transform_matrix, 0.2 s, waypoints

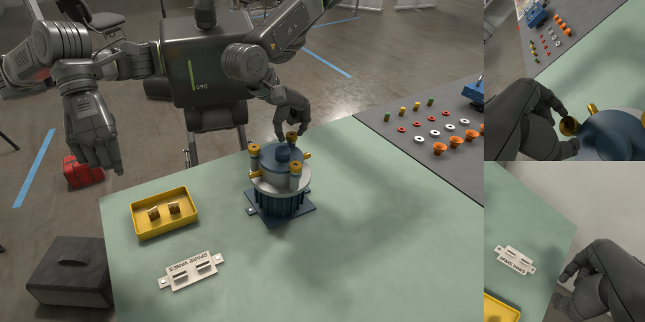R 565 -221 1050, 0 1 -100, 97 26 0, 7, tips 15 31 124, 15 63 125, 6 44 74, -10 40 66, -22 39 60. L 454 148 978, 0 1 -100, 24 -97 -1, 20, tips 15 -22 125, 15 -72 125, 6 -43 74, -10 -40 66, -22 -39 59. Base. Camera 1037 -51 1417, -76 10 -65, 17 98 -5
right matrix: -0.260 0.966 -0.001 0.565 0.966 0.260 0.007 -0.221 0.007 0.001 -1.000 1.050; gripper: 0.007; thumb: 0.015 0.031 0.124; index: 0.015 0.063 0.125; middle: 0.006 0.044 0.074; ring: -0.010 0.040 0.066; little: -0.022 0.039 0.060
left matrix: 0.970 0.242 0.001 0.454 0.242 -0.970 0.008 0.148 0.003 -0.007 -1.000 0.978; gripper: 0.020; thumb: 0.015 -0.022 0.125; index: 0.015 -0.072 0.125; middle: 0.006 -0.043 0.074; ring: -0.010 -0.040 0.066; little: -0.022 -0.039 0.059
base: 0.000 0.000 0.000

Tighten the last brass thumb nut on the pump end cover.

right matrix: -0.260 0.966 -0.001 0.565 0.966 0.260 0.005 -0.221 0.005 0.000 -1.000 1.049; thumb: 0.014 0.031 0.125; middle: 0.006 0.043 0.073; little: -0.021 0.039 0.060
left matrix: 0.942 0.335 0.007 0.454 0.335 -0.942 0.006 0.148 0.008 -0.003 -1.000 0.978; thumb: 0.016 -0.022 0.125; little: -0.021 -0.039 0.059
